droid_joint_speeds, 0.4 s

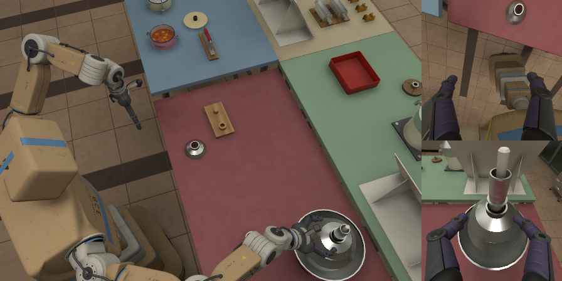R joints 114 55 -121 69 -36 -17 -147, 646 -577 1020, 78 -31 -55, -37 -93 -1, 85, tips 0 -53 146, 0 49 147. L joints 138 20 -107 98 -84 41 -107, 374 186 1073, 2 0 -100, -3 -100 0, 126, tips 0 75 146, 0 -74 147. Torso joints 446. Base. Camera 207 -609 2153, 27 41 -87, 80 -60 -3

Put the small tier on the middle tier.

[0.09, 0.22, 0.07, 0.94, -0.12, -0.38, 0.12, 0.25, 0.000, 0.005, 0.000, 0.000, -0.005, 0.001, 0.00, 0.00, -0.01, -0.01, 0.00, 0.00, -0.01, 0.00, 0.000, 0.000, 0.000, 0.000, 0.000, 0.000, 0.000, 0.000, 0.000, 0.000]
